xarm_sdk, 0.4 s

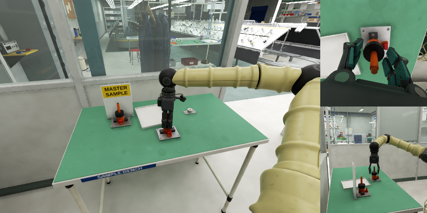R 605 -413 80, 0 0 -100, -77 64 0, 60. Camera 125 -50 531, 71 -47 -52, -55 -83 0
arm.set_servo_cartesian([604.6, -413.4, 79.6, -180.0, 0.0, -129.6])
arm.set_gripper_position(452)

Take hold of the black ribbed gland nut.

arm.set_servo_cartesian([604.5, -413.3, 79.8, -180.0, 0.1, -113.7])
